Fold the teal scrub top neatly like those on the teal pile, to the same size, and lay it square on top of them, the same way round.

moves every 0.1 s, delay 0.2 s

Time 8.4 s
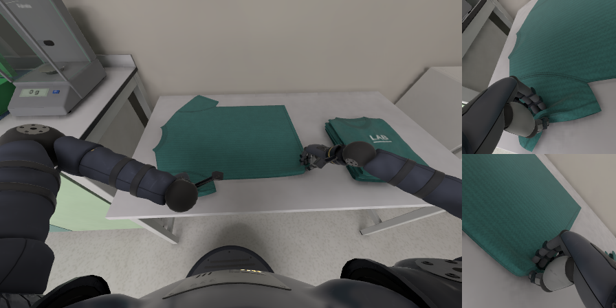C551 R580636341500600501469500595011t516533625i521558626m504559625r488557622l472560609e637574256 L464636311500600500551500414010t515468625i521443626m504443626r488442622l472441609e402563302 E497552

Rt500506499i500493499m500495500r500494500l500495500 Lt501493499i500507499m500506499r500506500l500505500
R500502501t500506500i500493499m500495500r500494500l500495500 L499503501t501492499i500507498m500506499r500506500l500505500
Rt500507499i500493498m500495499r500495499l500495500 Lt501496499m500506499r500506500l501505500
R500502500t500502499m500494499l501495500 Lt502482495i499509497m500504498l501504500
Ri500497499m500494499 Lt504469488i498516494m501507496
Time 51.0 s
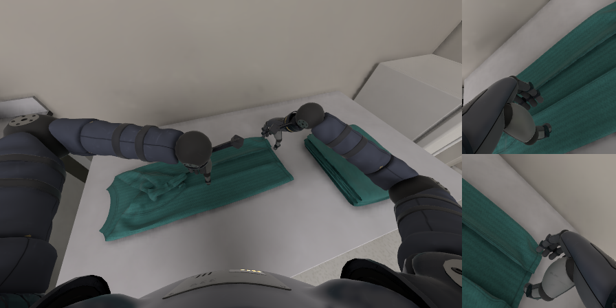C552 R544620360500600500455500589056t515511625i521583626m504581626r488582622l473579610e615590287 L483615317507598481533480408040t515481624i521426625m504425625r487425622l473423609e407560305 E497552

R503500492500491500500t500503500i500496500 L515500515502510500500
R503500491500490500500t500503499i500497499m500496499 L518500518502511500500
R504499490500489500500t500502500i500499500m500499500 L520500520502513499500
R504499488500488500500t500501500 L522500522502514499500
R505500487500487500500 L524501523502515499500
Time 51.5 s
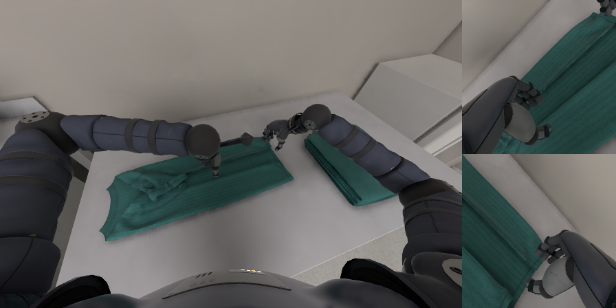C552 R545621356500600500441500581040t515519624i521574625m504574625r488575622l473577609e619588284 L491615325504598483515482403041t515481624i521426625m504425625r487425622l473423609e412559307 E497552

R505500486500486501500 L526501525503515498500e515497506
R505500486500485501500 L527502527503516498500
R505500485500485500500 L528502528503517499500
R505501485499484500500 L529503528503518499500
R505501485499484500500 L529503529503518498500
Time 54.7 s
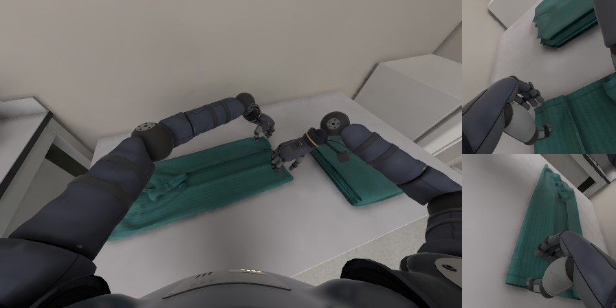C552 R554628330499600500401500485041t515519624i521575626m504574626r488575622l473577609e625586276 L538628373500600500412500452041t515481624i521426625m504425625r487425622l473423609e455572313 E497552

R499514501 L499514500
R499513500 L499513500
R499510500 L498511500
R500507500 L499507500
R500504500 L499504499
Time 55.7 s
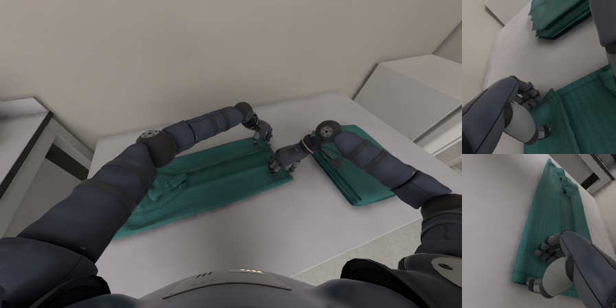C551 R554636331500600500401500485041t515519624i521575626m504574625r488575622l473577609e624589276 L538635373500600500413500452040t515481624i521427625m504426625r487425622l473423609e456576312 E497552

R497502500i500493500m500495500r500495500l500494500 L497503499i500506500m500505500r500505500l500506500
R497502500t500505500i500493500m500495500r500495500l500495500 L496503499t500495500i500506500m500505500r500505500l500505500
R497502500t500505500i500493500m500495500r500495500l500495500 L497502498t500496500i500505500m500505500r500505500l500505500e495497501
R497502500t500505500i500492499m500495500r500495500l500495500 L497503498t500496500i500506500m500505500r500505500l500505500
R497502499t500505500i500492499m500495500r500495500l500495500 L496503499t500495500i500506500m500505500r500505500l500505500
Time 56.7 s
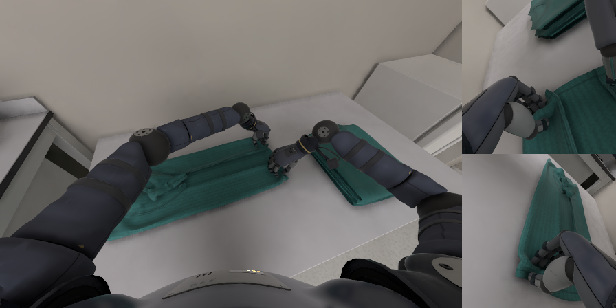C551 R551635331500600501401500485014t514529625i521557626m504559626r488559622l473562609e623590277 L535635372501600500413501452014t515469625i521441626m504440625r487440622l472439609e452576312 E497552

R497503499t501507499i500492498m500494499r500495500l500496500 L496503498t500493500i500508499m500505500r500505500l500504500
Rt501503499i500493498m500494500r500495500l500496500 Lt501492499i500503499m500505500r500506500l500504500
R499503500m500495500r500495500l500496500 Lt501496499m500506500r500506500l500505500
R499503500m500494500r500495500l500496500 Lm500506500r500506500l500505500
Rt502511498m500498499r500495500l500493500 Lm500506499r500505499l501505500
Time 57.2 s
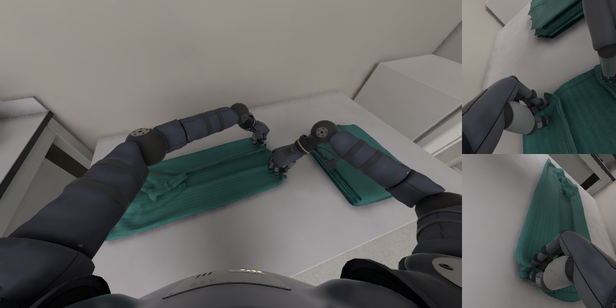C551 R550635331500600501401500485006t514530625i522550626m504552626r488552622l472556609e623590277 L534635371500600500413501452007t515466625i522445626m504446626r487448622l472445609e450576313 E497552

Rt503525493i498490496m500495497 Lt500495499m500502499l501504500
Rt505536485i498483492m501492494 Lt502482494i499508497m500504497
Rt505538482i497481490m501490494 Lt503470488i498514494m501507496
Lt505463483i498518492m501510495
Ri498480490
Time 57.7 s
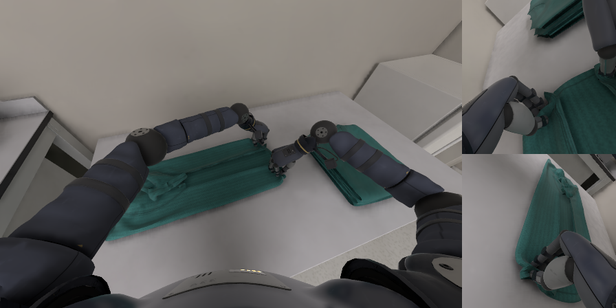C551 R549635331500600500401500485002t514534625i520550625m504551625r488548622l472549609e622590277 L534635371500600500413500452002t515465625i521446625m504448625r487453621l473451609e450576313 E497552

Rt505536483
Lt505465483i500518492
R500501500 L498502500i501519492
R496495498499500499500 L495495499
R491486497500499499500e499494506 L491487497500501500500m501511494
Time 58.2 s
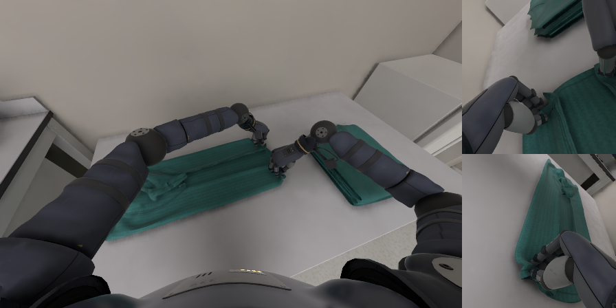C551 R549635331500600500401500485001t514535625i522550626m504551626r488548622l472549609e622590277 L534635371500600500413500452001t516463625i524447625m503448626r487453621l473451609e450575312 E497552

R487479496500499499500 L487479496500501499500
R485475494500499499500 L484474494
R482472493500499499500 L483472493501501499500
R481470493500499499500 L481470494501501499500
R479469493500499498500 L479469493500501498500e471484499
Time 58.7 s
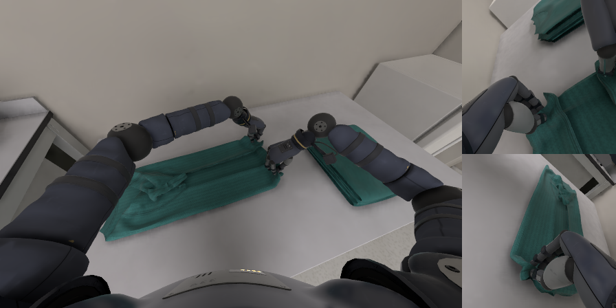C552 R542624328502600500401502483001t514535625i522550626m504551626r488548622l472549609e621588281 L527624368501600501412502453000t513461624i516446625m502448626r487453621l473451609e438571313 E497552

R477468492500499498500 L477467492500501498500
R475467491500499498500 L476467491500501498500
R474466491500498498500 L475467491501501498500
R473467491 L474467491
R472468490501499498500 L473468491500501499500
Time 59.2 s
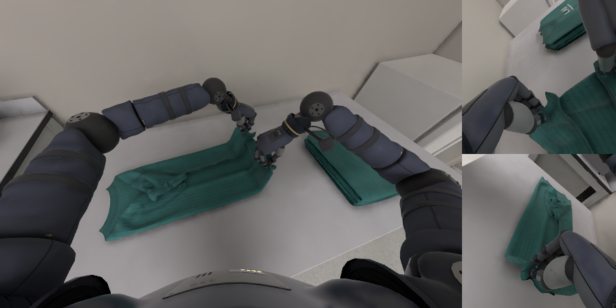C552 R530606323505600501402505481001t514535625i522550626m504551626r488548622l472549609e613584293 L514606364505600503411506454000t513461624i516445625m502448626r487453621l473451609e422562311 E497552

R472470489501498498500 L472470490500502498500e472485490
R471472489500498498500e474484525 L471472490501502498500e471488488
R471474490500498498500 L471473490501501498500e473491487
R471476490500498498500 L472476490500501498500
R471478490500499498500 L472479490500502498500
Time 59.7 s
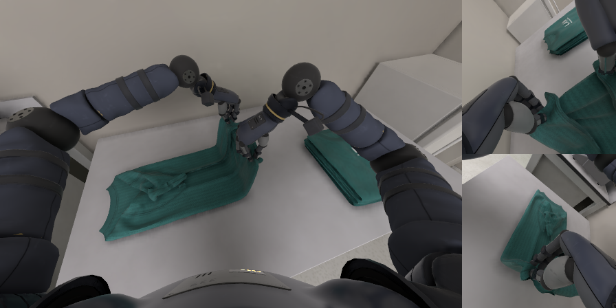C552 R515590318509600502403509478001t515535625i522550626m504551626r488548622l472549609e599577307 L499590358509600505410510457000t513461624i516445626m502448626r487453621l473451609e407556305 E497552

R472481490501499498500 L473481490
R473484490501498499500 L473484490501501499500
R474486490500498499500 L475486491501501498500
R476488491500499498500 L476489492500501498500
R477491492501499498500 L477491492500501499500
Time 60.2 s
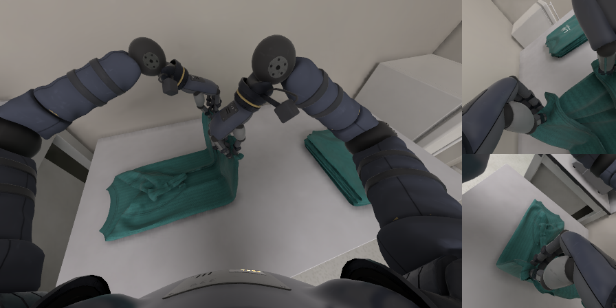C552 R499580312512599503404513475001t515535625i522550626m504551626r488548622l472549609e583569316 L484580353512599506410513459000t513461624i516445626m502448626r487453621l473451609e394555297 E497552

R479493493501499499500 L479493493501501499500
R480494493500499499500 L481494493501501498500e485498486
R482496493500499499500 L483496494
R484497494501499499500 L484497494500501499500
R487498495e488492502 L487498495
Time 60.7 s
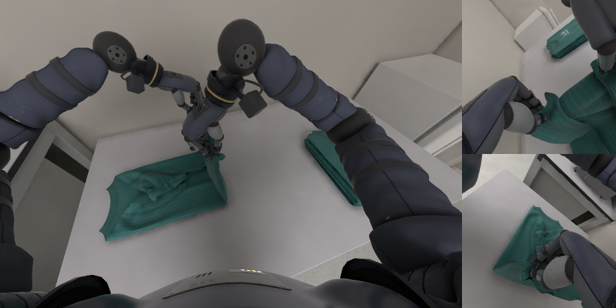C552 R488576308516599504405516473001t515535625i522550626m504551626r488548622l472549609e571564320 L473576349515599507410516461000t513461624i516445626m502448626r487453621l473451609e386554289 E497552

R490499496500499500500e494490502 L489499496
R494500498500499500500
hold
L500498501
hold
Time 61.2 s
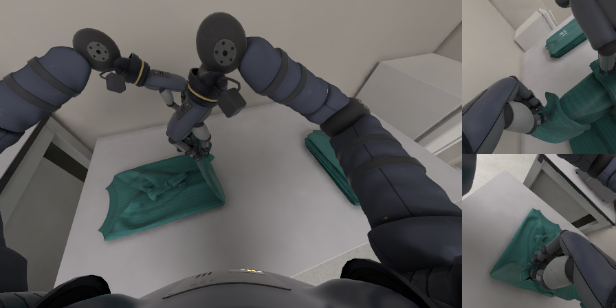C552 R483575307517599505406517472001t515535625i522550626m504551626r488548622l472549609e567560320 L469575347516599507409517461000t513461624i516445626m502448626r487453621l473451609e383554286 E497552

hold
hold
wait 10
L501500500
R502499500 L502500500500501499500 B500500501
R502499500500501500500 L502500500 B500500503
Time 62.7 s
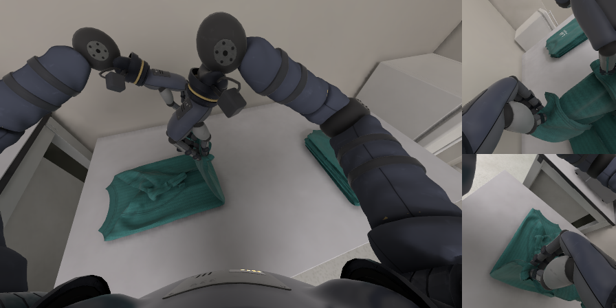C552 R483575307516599505405517472001t515535625i522550626m504551626r488548622l472549609e567560320 L469575348516599506409517461000t513461624i516445626m502448626r487453621l473451609e383554286 E497552

R502500500 L502500501 B500500506
R502500500 L503500501 B500500509
R502500500500501500500 L504500501500501500500 B500500511
R504500500 L506499501 B500500512
R506500501500502500500 L509499502500502500500 B500500514
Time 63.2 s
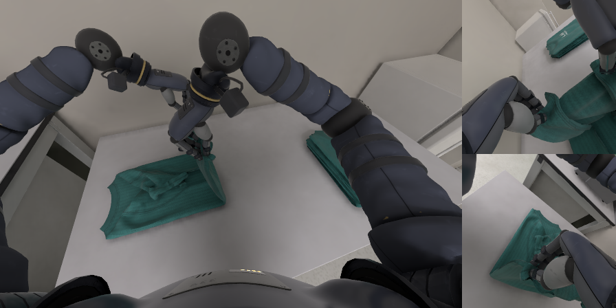C552 R485575307516599505405517473001t515535625i522550626m504551626r488548622l472549609e568560321 L470575348516598506409518462000t513461624i516445626m502448626r487453621l473451609e384555286 E497552

R508500502500503499500 L511500502501503501500 B500500516
R509500502500503499500 L512500503501503500500 B500500518
R509500501500503500500 L514500503500503500500 B500500519
R510500501500503500500 L515500503500503500500 B500500520
R512499502500503500500 L517499503500503500500 B500500521
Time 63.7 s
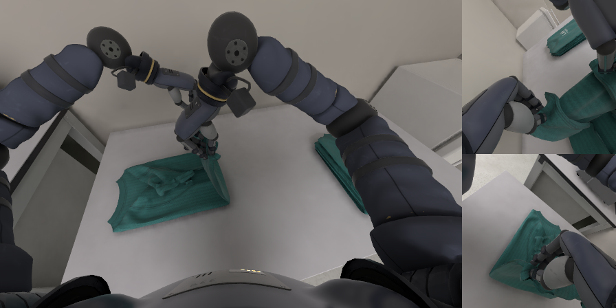C552 R488575308517598504404518478001t515535625i522550626m504551626r488548622l472549609e572560320 L475575349517598506407518467000t513461624i516445626m502448626r487453621l473451609e388555291 E497552

R513499501500504500500 L518499503500504500500 B500500522
R513500501500504500500 L519500502500504500500 B500500522
R513500501500504500500 L520500502500504500500 B500500523
R514500501500504500500 L520500503500504500500e515496512 B500500524
R514500501500504500500 L520499503500504500500 B500500524
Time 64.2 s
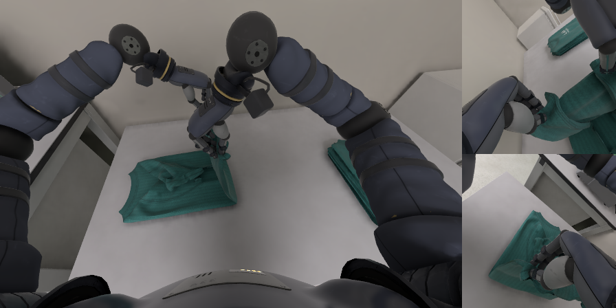C552 R495575309517598503403517484001t515535625i522550626m504551626r488548622l472549609e579561319 L485575351517599504405517473000t513461624i516445626m502448626r487453621l473451609e395555297 E497552

R514500501500505500500 L521499502501505500500 B500500523
R515500501500505500500 L522501501500505500500 B500500523
R515500500500504500500 L522501501500504500500 B500500523
R514500499499504499500 L521500500500504500500 B500500522
R514500499500505499500 L520499500500505499500 B500500521
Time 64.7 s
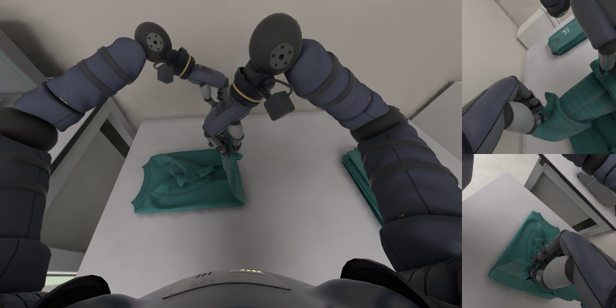C552 R503575309517599502402517493001t515535625i522550626m504551626r488548622l472549609e587562316 L497575352517599503403517482000t513461624i516445626m502448626r487453621l473451609e404554303 E497552

R513499500500505500500 L520499500500505499500 B500500520
R513499500500504500500 L519500500500504500500 B500500519
R513500499500503500500 L519500499501503500500 B500500517
R512500499500504500500 L517500499501503500500e513496506 B500500515
R510500498500504500500 L516499499500503500500 B500500514
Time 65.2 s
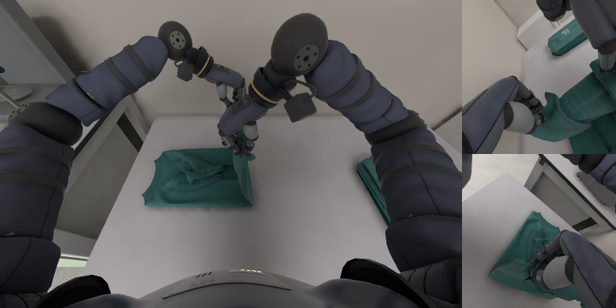C552 R510575309517598500402517501001t515535625i522550626m504551626r488548622l472549609e594562313 L508575352517598501402517490000t513461624i516445626m502448626r487453621l473451609e414555308 E497552

R509500498500503500500 L514499499500503500500 B500500512
R509500499500502500500 L512500499500503500500 B500500510
R508500499500502500500 L511500499500503500500 B500500508
R506500499500502500500 L510500499 B500500506
R505499499 L508500499500501500500 B500500503
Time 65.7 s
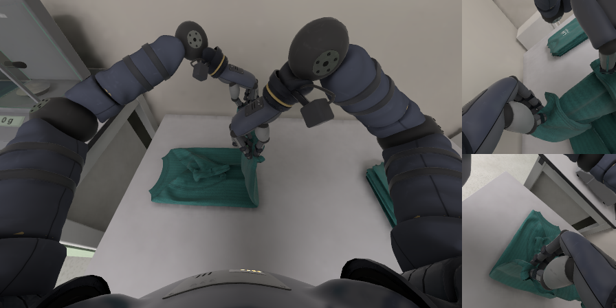C552 R516575308517599499402517507001t515535625i522550626m504551626r488548622l472549609e600563309 L516575352517598501402517496000t513461624i516445626m502448626r487453621l473451609e421554311 E497552

R504499499500501500500 L505500499500501500500
R503500500 L504500499500501500500
R502500500500501500500 L504500499500501500500
hold
hold
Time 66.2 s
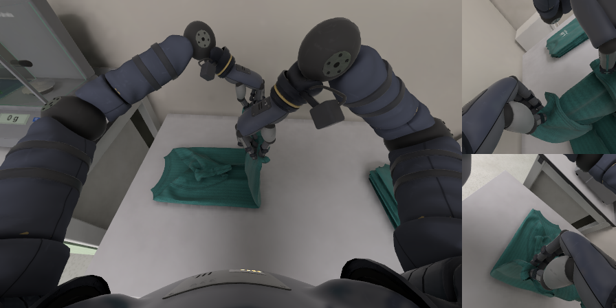C552 R518575308517599499402517509001t515535625i522550626m504551626r488548622l472549609e602563308 L519575351517599500402517498000t513461624i516445626m502448626r487453621l473451609e424554312 E497552

hold
hold
hold
hold
hold
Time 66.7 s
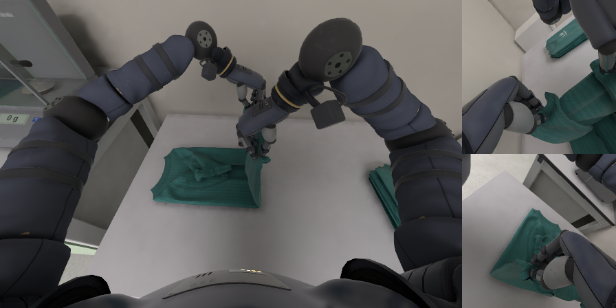C552 R518575308517599499402517509001t515535625i522550626m504551626r488548622l472549609e602563308 L520575351517598500402517498000t513461624i516445626m502448626r487453621l473451609e424554312 E497552

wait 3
R496500500 L497499500
R492500500500500499500 L492499500500501499500
R489499500 L488500500
R486500500500499499500 L486500500500501499500
R483501500500499499500 L483500500500501499500
R480501501500499498500 L481501501
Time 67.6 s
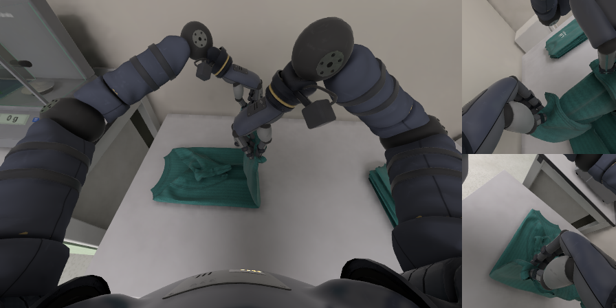C552 R515575308518598499402518509001t515535625i522550626m504551626r488548622l472549609e598562311 L516575351518598500402518499000t513461624i516445626m502448626r487453621l473451609e421555311 E497552

R477502501500499498500 L478503501500501500500
R475503501500499499500m501489495 L476504501500502499500
R474506501500498499500 L474505501
R472508501500498498500 L473507501e481505491
R470510501500499498500i496479490 L471510501500501500500e480504490
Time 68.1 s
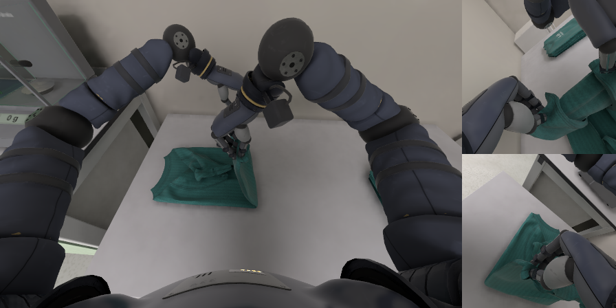C552 R503576308521598499402521507001t515535625i522550626m503551626r488548622l472549609e585561317 L504577352520598500402520502000t513461624i516445626m502448626r487453621l473451609e412559308 E497552

R469512501500499498500 L470512501
R469514501500498498500t505536483 L469514501500501499500
R468516501500498498500m503488494 L468517502
R467520500500498498500 L468520502499501500500
R468523500500498498500 L469522501499501500500
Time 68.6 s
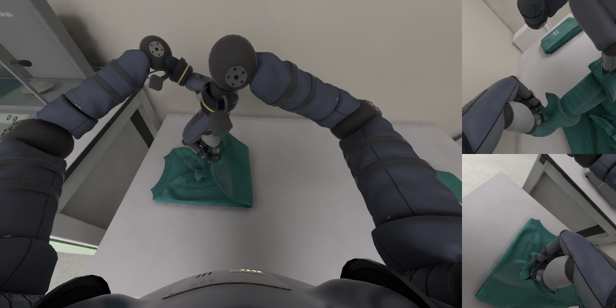C552 R486583309525597499403525504000t514535625i522550626m502551626r488548622l472549609e568561320 L488583352521598500402521503000t513461624i516445626m502448626r487453621l473451609e401564301 E497552

R469525501500498498500 L469524501500501499500
R469526501500499498500 L469526501500501499500e485511486
R470528501501499499500 L471528501500501500500e487509487
R471529501501498499500 L472530501500501500500e489511487
R473530501500498499500e478499497 L474531501500501500500e492512490
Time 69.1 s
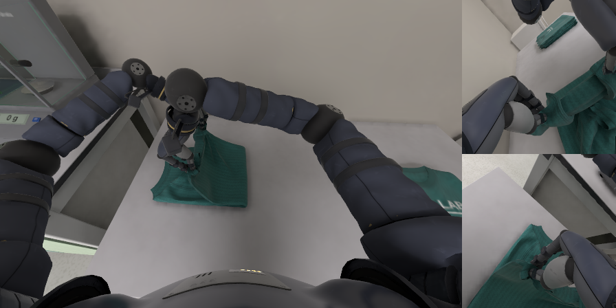C552 R469596310530595499405530501000t516535625i522550626m509551626r488548622l472549609e552566320 L471596353522598499403522505000t513461624i516445626m502448626r487453621l473451609e393570294 E497552

R475531501500499499500e480489499 L476531501500501499500e493512489
R478531501500499499500e481492498 L478531501
R480530501500499499500e482502496 L480530501500501500500
R483529501501499499500 L483529501500501500500
R486528500 L486527501500501500500
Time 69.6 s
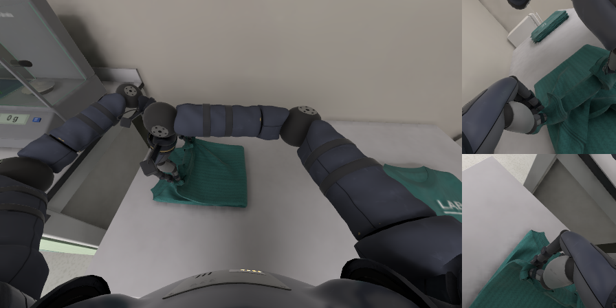C552 R455613310533594500406533498000t516535625i522550626m509551626r488547622l472549609e540565318 L457613354523597498403523506000t513461624i516445626m502448626r487453621l473451609e390577289 E497552

R488526500500499500500 L488526501500501500500
R491522500e490516494 L491523500500501499500
R495514500e495513496 L497519497
R501493499e502494502 L499499500500500500500
hold
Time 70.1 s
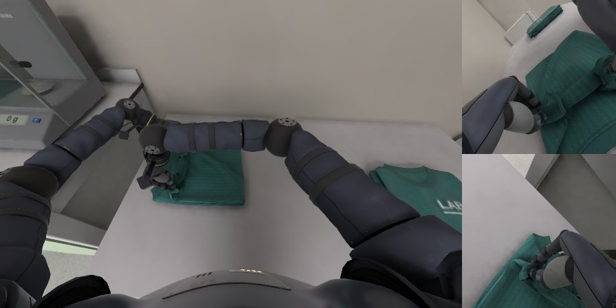C552 R448627310534594501406534497000t516535625i522550626m509551626r488547622l472549609e533573315 L451624355523597499403523508000t513461624i516445626m502448626r487453621l473451609e390580287 E497552

hold
hold
hold
hold
hold
Le498496500
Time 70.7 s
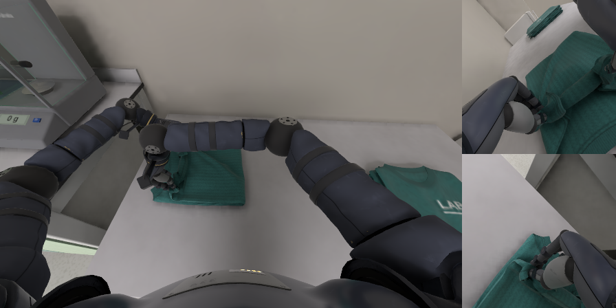C552 R449625310534594501406534497000t516535625i522550626m509551626r488547622l472549609e534570316 L451623355523597499403523508000t513461624i516445626m502448626r487453621l473451609e390580287 E497552

Le496488501
R500500500 Le495481502
Le496480503
Le497480504
L500500501e498481503
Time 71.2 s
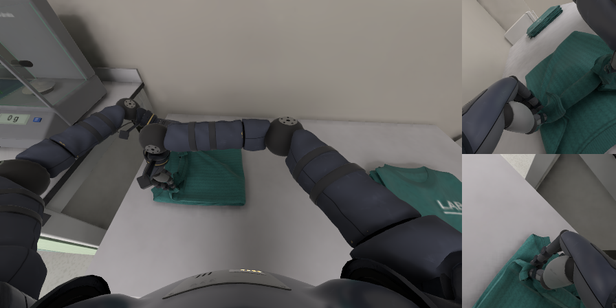C552 R449625311534594501406534497000t516535625i522550626m509551626r488547622l472549609e535570316 L451623355523597499403523508000t513461624i516445626m502448626r487453621l473451609e389573288 E497552

Le499482503
Le500482504
L500500499e500480504
Le501484504
hold
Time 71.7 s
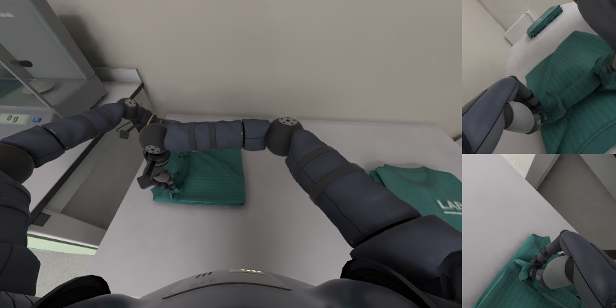C552 R449625311534594501406534497000t516535625i522550626m509551626r488547622l472549609e535570316 L451623355523597499403523508000t513461624i516445626m502448626r487453621l473451609e388563291 E497552

L500500500
hold
hold
R501500500500500499500 L504499500500498499500
R503499499 L507498500500497499500
R503499499 L508498500e501504501
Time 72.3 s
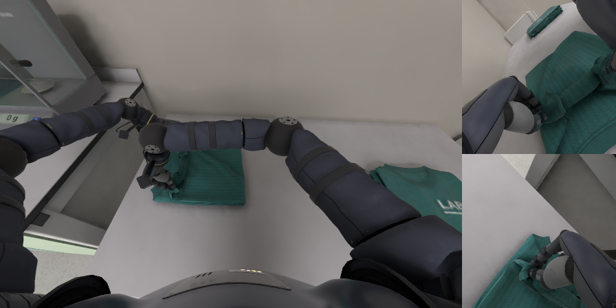C552 R449625311534594501406534497000t516535625i522550626m509551626r488547622l472549609e535570316 L452623355524597499403524507000t513461624i516445626m502448626r487453621l473451609e388561291 E497552

R503499499 L508498500e502506502
L507500499
R502501500 L506500499
R502501500 L505501500
R502502499 L504503500
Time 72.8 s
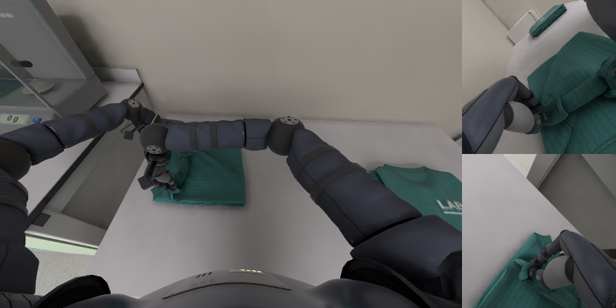C552 R451625310535594501406535497000t516535625i522550626m509551626r488547622l472549609e536570316 L455623355524597499403524505000t513461624i516445626m502448626r487453621l473451609e389563291 E497552

R501504499 L503505500
R501506499 L502507500
R501508499 L501509500
R501508499 L501510500
R500505500 L501507500
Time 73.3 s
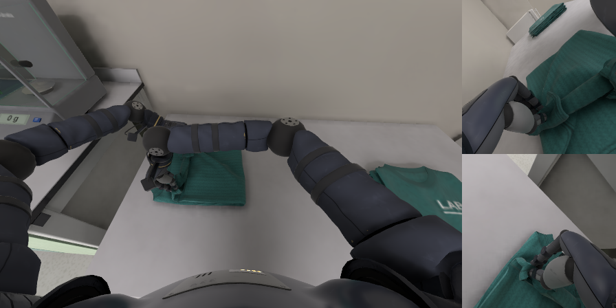C552 R451627310535594501406535497000t516535625i522550626m509551626r488547622l472549609e536571316 L457626355524597499403524505000t513461624i516445626m502448626r487453621l473451609e390565292 E497552

Li503520491
hold
hold
hold
Lt504467483
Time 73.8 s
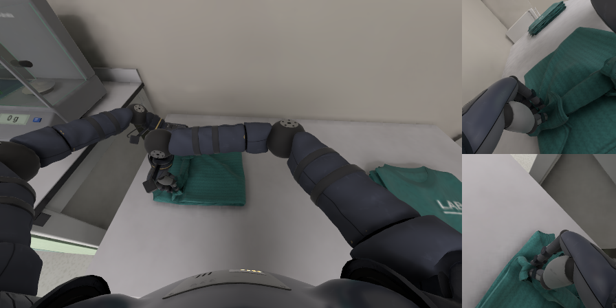C552 R451628310535594501406535497000t516535625i522550626m509551626r488547622l472549609e536572316 L457628355524597499403524505000t516461624i522446626m502448626r487453621l473451609e390566292 E497552

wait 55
R503491500 L503491500
R506481500500501501500 L506482500
R509476500500501502500 L509477499500500501500
R511475500 L512477499e501485503
R513475499499501501500 L514476500500500501500
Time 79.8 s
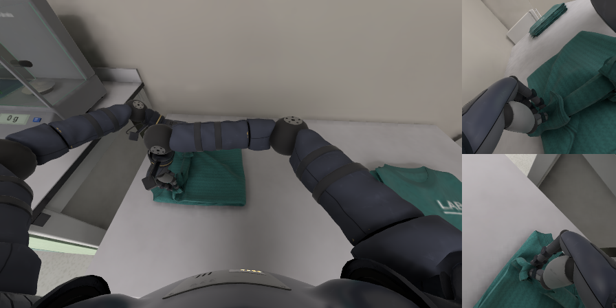C552 R453622310533594501406533498000t516535625i522550626m509551626r488547622l472549609e539569317 L459622355524597499403524505000t516461624i522446626m502448626r487453621l473451609e390563292 E497552

R515475500500501502500 L516475499
R519473500500501502500 L519473499500500501500
R523471499500501502500 L524471499500499502500
R528469499500501502500e529484504 L530468499e512478509
R533468498499501502500e533483503 L535467499500499502500e514477510
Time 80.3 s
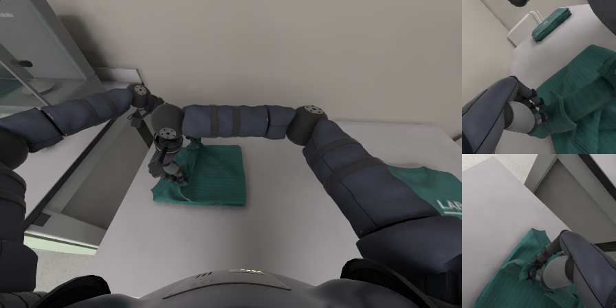C552 R463607310529596501404529499000t516535625i522550626m509551626r488547622l472549609e550563320 L469607354521598499402521505000t516461624i522446626m502448626r487453621l473451609e392555295 E497552

R536468499499501502500 L537468498500499502500e517480512
R536470499500501502500 L538470498500498502500e519480512
R534473499500501502500 L536473498e520480511
R532477498500501501500 L533478498500499501500
R529481498499501501500 L529482499500499501500
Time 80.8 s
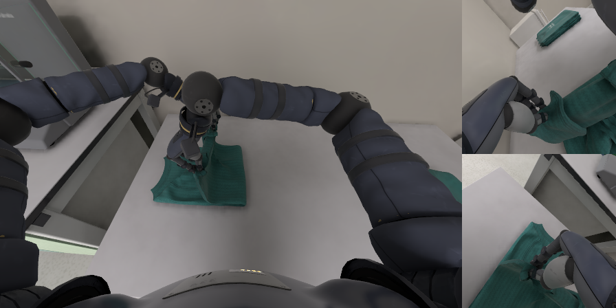C552 R481591309525597500403525501000t516535625i522550626m509551626r488547622l472549609e569556320 L488591354518598500402518503000t516461624i522446626m502448626r487453621l473451609e401543301 E497552

R526485499499502501500 L526485499500499501500
R524487499500502501500 L524488499
R523488499500501501500 L523489499501499500500
R521491499500501501500 L522491499e515489505
R519494500500501501500 L519494499500499501500
